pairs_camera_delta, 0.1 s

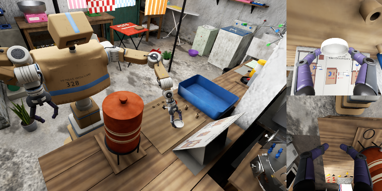R -460 109 737, -1 82 57, 78 -35 52, 30, tips 0 -23 146, 0 23 146. L 248 194 1093, 36 88 31, 61 -48 63, 71, tips 0 46 146, 0 -42 147. Base. Camera 907, 9 -75 -65

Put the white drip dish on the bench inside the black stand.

R: position x=+0 y=+0 z=+0 grip=+1 thumb thumb_x=+0 thumb_y=+0 thumb_z=-1 index index_x=+0 index_y=+0 index_z=+0 | L: position x=-52 y=-7 z=-9 rotation rx=-0.2 ry=+4.3 rz=+4.2 grip=-15 thumb thumb_x=+0 thumb_y=-12 thumb_z=-1 index index_x=+0 index_y=+18 index_z=-2 | base forward=+0 left=+0 turn_left=+0.0
